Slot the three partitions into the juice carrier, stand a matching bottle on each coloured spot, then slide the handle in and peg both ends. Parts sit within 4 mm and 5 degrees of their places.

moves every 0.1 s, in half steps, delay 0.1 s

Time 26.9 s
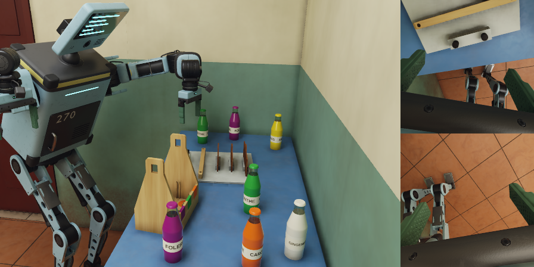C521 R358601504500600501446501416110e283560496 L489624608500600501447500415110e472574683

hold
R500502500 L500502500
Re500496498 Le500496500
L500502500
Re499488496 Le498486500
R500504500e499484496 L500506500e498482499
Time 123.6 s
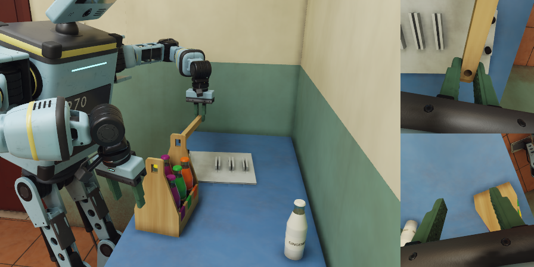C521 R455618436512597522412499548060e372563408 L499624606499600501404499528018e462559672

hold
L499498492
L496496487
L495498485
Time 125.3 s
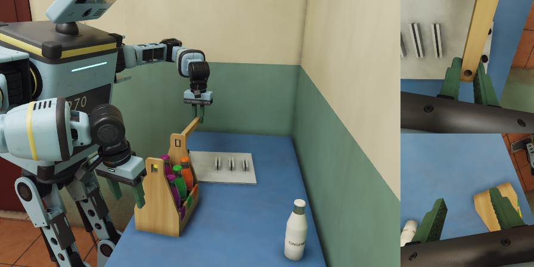C521 R455618436511597522412499548060e372564408 L497624599499600501404499528018e466558669

L486500450
L479500424e550488449
L475498411e558486434
L472498405498502500500e558490423
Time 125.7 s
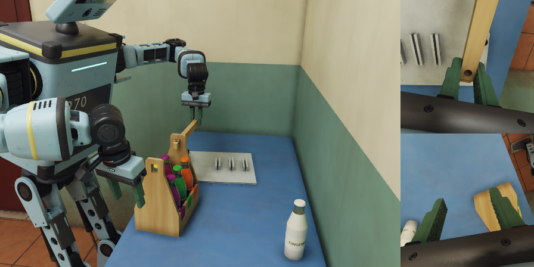C521 R455618436511597522412499548060e372564408 L494624590499600501404499528018e472557662

L472500403e555492418
L472502403
L474500405
L479498420
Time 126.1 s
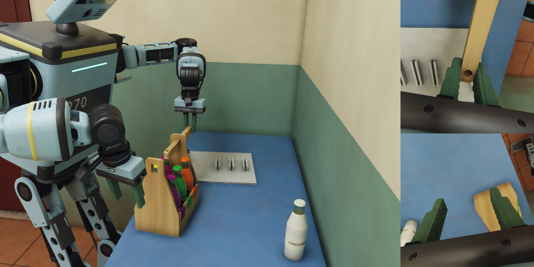C521 R455619436511597522412499548060e372564408 L488624569499600501404499529018e485555644

L482500438
L487500456
L491498471
L495498485
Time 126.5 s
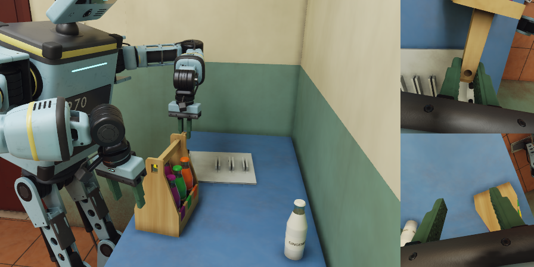C521 R455618436511597522412499548060e372564408 L484624555500600501404499529018e491555630

hold
hold
hold
L499502496
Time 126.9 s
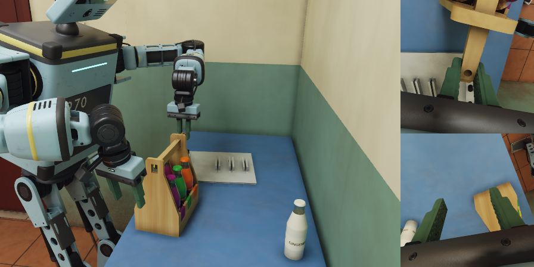C521 R455618436511597522412499548060e372564408 L483624553499600501404499529018e491555628

L499502492
L499502492
hold
hold
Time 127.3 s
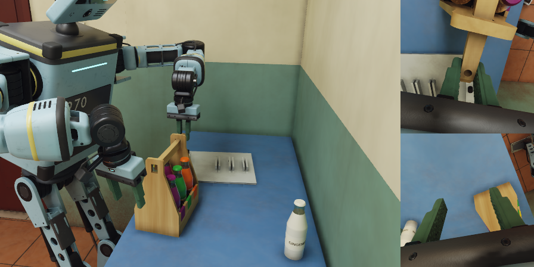C521 R455618436511597522412499548060e372564408 L483624551500600501404499529018e492556627

hold
L497500496
L494498491e502492488
L496498487
L496500487
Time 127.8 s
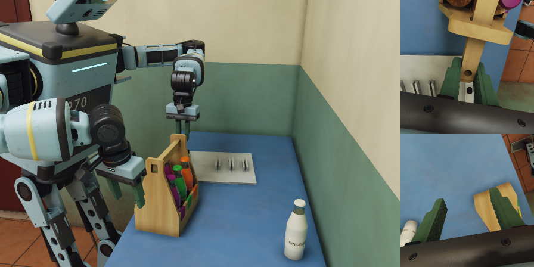C521 R455618436511597522412499548060e372564408 L483624550500600501404499529018e492555625

hold
L500500498
hold
hold
L497498484
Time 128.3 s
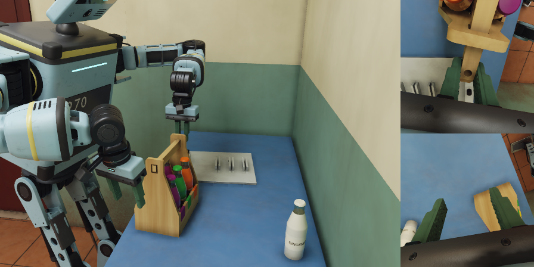C521 R455618436511597522412499548060e372564408 L482624549499600501404499529018e492555624

L493498471
L491498469502500500500
L491498473
L495498485
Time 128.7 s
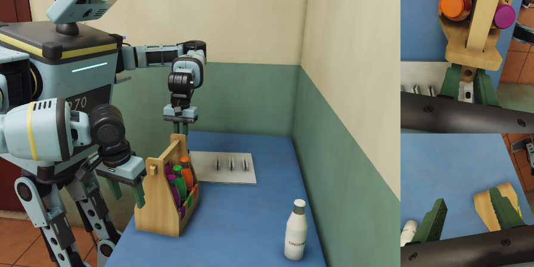C521 R455618436511597522412499548060e372564408 L481624543500600502404499529018e493555618

hold
L500500500
hold
L500500500500500500524
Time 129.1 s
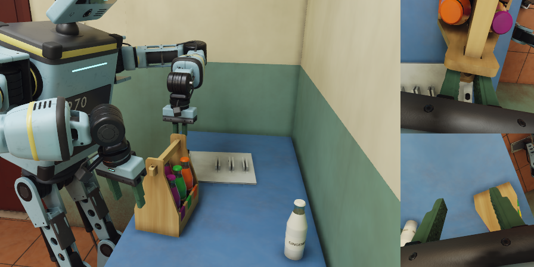C521 R455618436511597522412499548060e372564408 L480624542500600502404499529018e494555616

hold
hold
hold
L500498500
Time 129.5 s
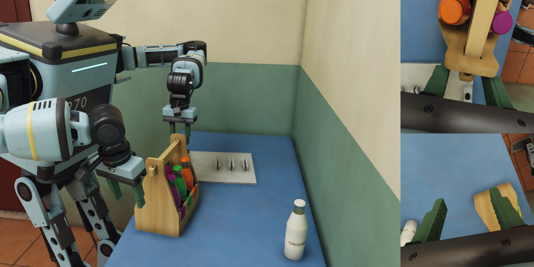C521 R455618436511597522412499548060e372564408 L480624542500600502404499529042e494555616

L500486500
L500472500
L501468506
L503478516
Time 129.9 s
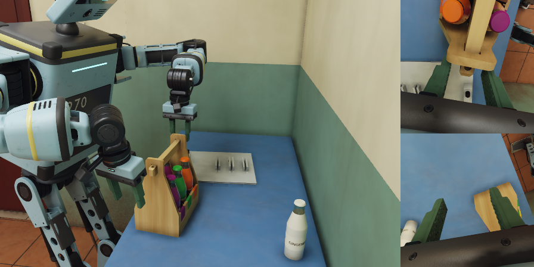C521 R455618436511597522412499548060e372564408 L481620542500600502404499529042e493553616

L507506539500498500500
L510536561500496500500e488514561
L509556576500494500500e484522574
L503560581500492500500e479528579
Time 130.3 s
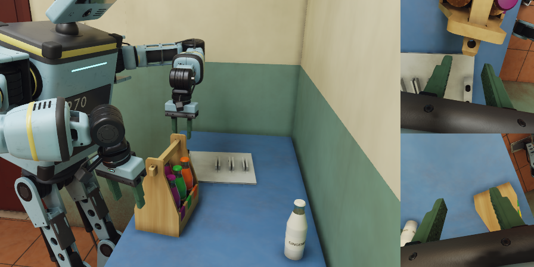C521 R455618436511597522412499548060e372564408 L482623552500600502404499527042e492554625

L500564583500490500500e473532580
L502560583500488500500e468528576
L502562583500488500500e464526575
L502564583500490500500
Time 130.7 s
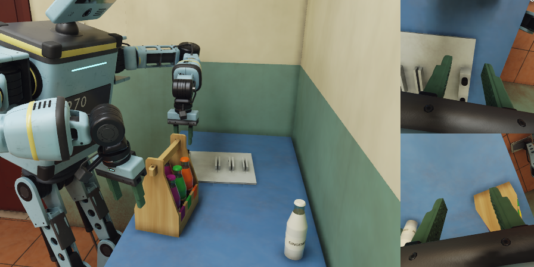C521 R455619436511597522412499548060e372564408 L482637570499600501402499519042e486560642

L501562581500490500500
L501564581500490500500
L503562579500490500500
L504558574500492500500
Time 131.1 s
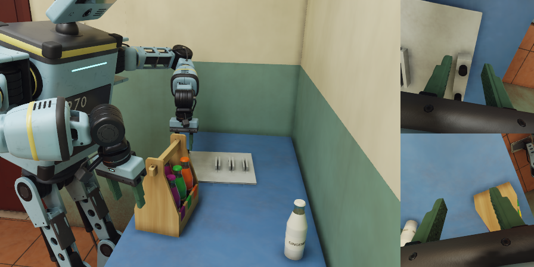C521 R455618436511597522412499548060e372564408 L482651588499600501401499512042e477565657

L503546556500494500500
L504530534
L503514516500498500500
hold
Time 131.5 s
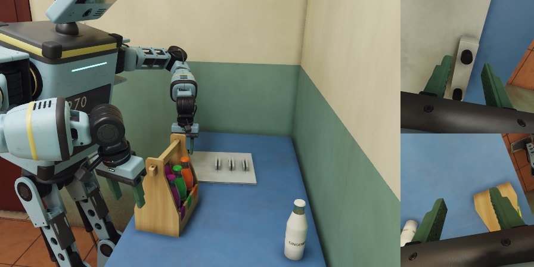C521 R455618436511597522412499548060e372564408 L483659598499600501400499508042e470568664

hold
hold
L500518500
L500534498
L500536500
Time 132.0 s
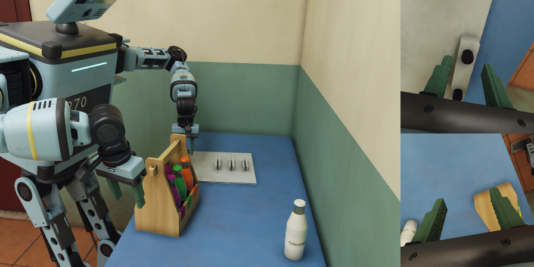C521 R455618436511597522412499548060e372564408 L483661599499600501400499507042e470568664

L502526500500500498500e510504488
L500514500
L500504498
hold
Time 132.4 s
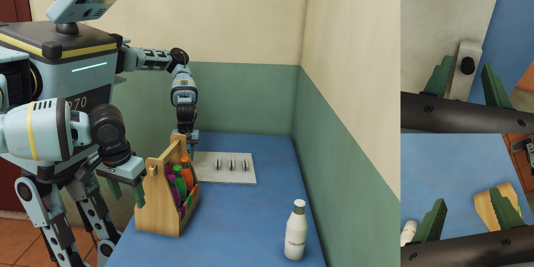C521 R455618436511597522412499548060e372564408 L483667599500600501400500507042e472570662

hold
L500500500500500500460
L500500500500500500460
L500500500500500500460
hold
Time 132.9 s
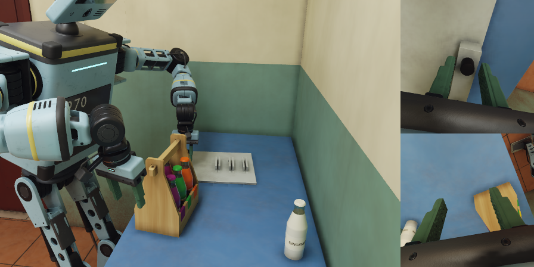C521 R455618436511597522412499548060e372564408 L483667599500600501400500507027e472570662

hold
hold
L500498500
L500484500
L500468500
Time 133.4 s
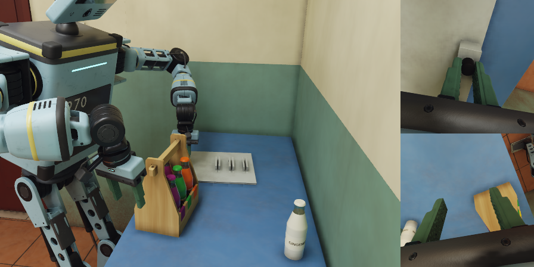C521 R455618436511597522412499548060e372564408 L483666599500600501400500507017e472570662

L500458498
L498450490
L497440470500502500500
L496432450500506502500
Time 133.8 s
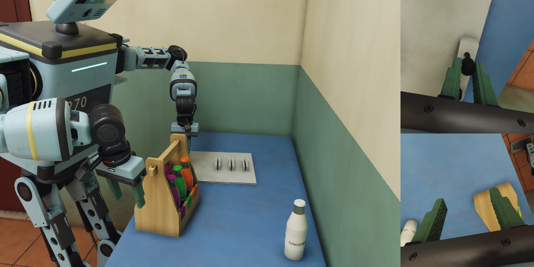C521 R455618436511597522412499548060e372564408 L483656597500600500400500507017e470567664

L496424438500508502500
L497418436500508500500
L497412434500510500500e539466453
L499414435500510500500e538460449
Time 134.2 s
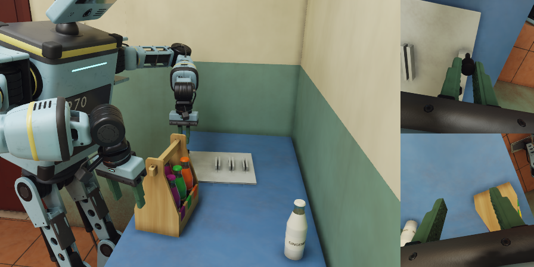C521 R455618436511597522412499548060e372564408 L482639584500600500401500513017e476563658

L501414431500510500500
L500418429500510502500
L499424423500510502500
L498430417500510500500
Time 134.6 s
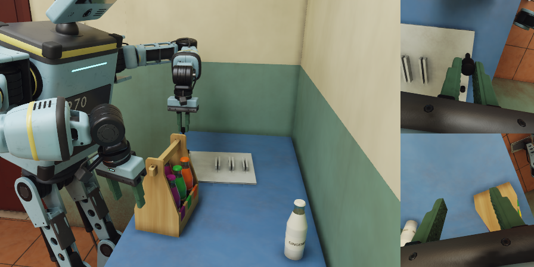C521 R455618436511597522412499548060e372564408 L482621568499600501402499521017e484555646

L495438412500510500500e530460414
L493448408500508500500
L490462415498506500500
L490478431
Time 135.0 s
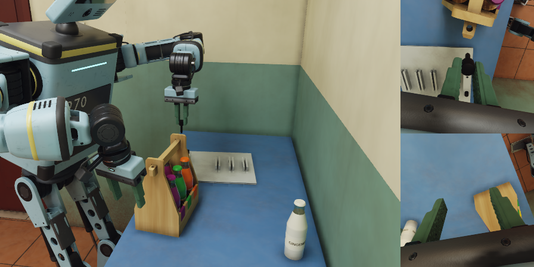C521 R455618436511597522412499548060e372564408 L481608549499600501404499527017e490547627

L493496461
L498510488
L500512500
hold
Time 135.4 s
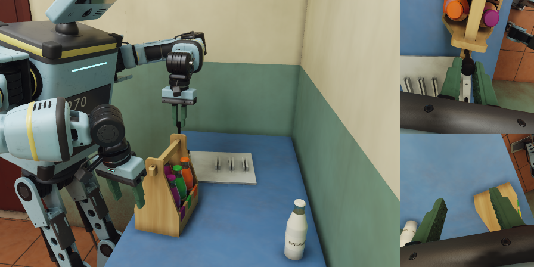C521 R455618436511597522412499548060e372564408 L480608542499600501404499528017e492546618

hold
hold
L502508502
L504514501502500500500
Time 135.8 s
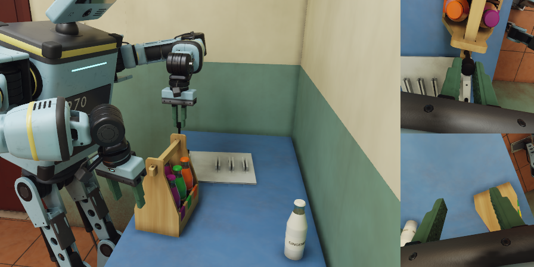C521 R455618436511597522412499548060e372564408 L480608542499600501404499528017e492546618

L502518500
L500516500
L500512500
hold
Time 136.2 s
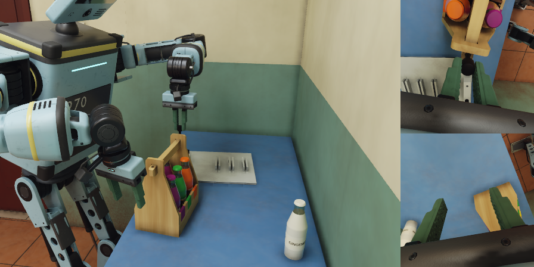C521 R455618436511597522412499548060e372564408 L481611542500600501404499528017e493548617

hold
hold
L500516500
L500526500
L500534502e502510498
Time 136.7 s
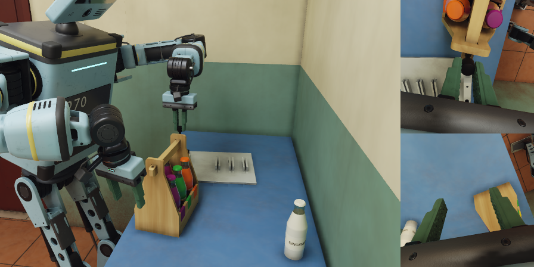C521 R455618436511597522412499548060e372564408 L481612542499600501404499528017e493549617

L500536502
L500536500
L500534500
L500524500
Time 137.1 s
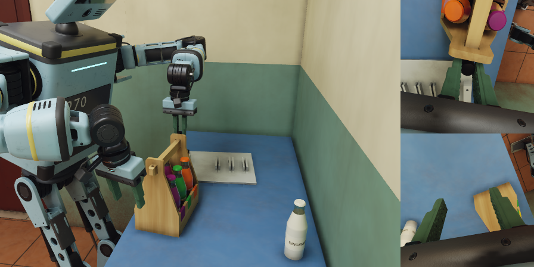C521 R455619436511597522412499548060e372564408 L481617542499600501404499528017e493551617

hold
L500508502
L500500502
hold
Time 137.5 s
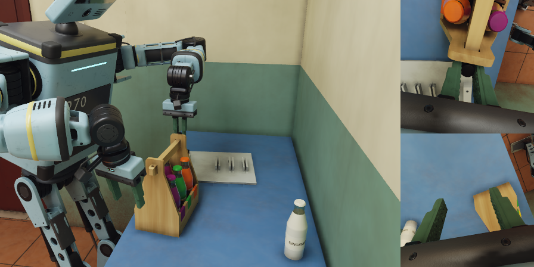C521 R455619436511597522412499548060e372564408 L481618542500600501404499528017e493551617

hold
hold
L500500500
L500500500500500500526
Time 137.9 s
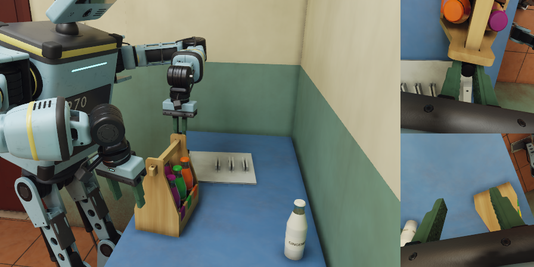C521 R455618436511597522412499548060e372564408 L481618542500600501404499528017e493551617

hold
hold
hold
L500498500
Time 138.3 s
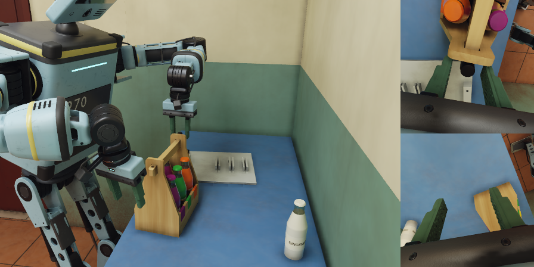C521 R455618436511597522412499548060e372564408 L481618542500600501404499528043e493551617

L500486500
L500476502
L503488516
L506510536
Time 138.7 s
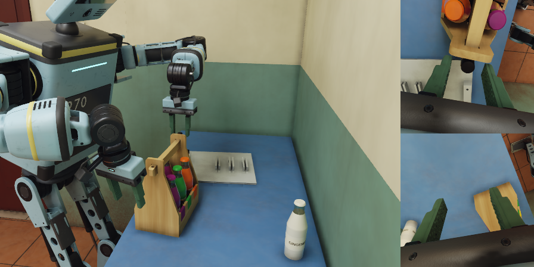C521 R455618436511597522412499548060e372564408 L481615542500600501404499528043e493550617

L510534559
L511548579500498500500e483522578
L510554587500494500500e476522585
L509554588500492500500e471524584
